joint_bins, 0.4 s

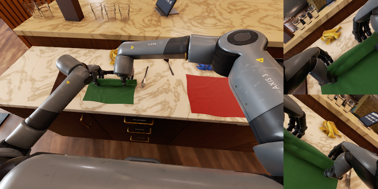R joints 91 21 -91 78 -120 64 -92, 548 135 26, -3 6 -100, 100 1 -3, 41, tips 17 18 124, 26 76 125, 6 76 124, -15 76 121. L joints 5 47 -13 121 32 -74 35, 542 290 26, -2 -6 -100, -100 -1 2, 42, tips 17 -17 124, 26 -76 125, 6 -76 124, -15 -76 121. Torso joints 706. Base. Head 5 56. Camera 121 6 529, 56 5 -83, 8 -100 0

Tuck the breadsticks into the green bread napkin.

129 128 126 132 123 128 134 85 128 133 129 128 124 128 128 125 128 129 123 128 124 128 129 130 124 132 128 87 128 124 128 127 132 128 128 132 128 128 132 128 128 128 128 128 128 128
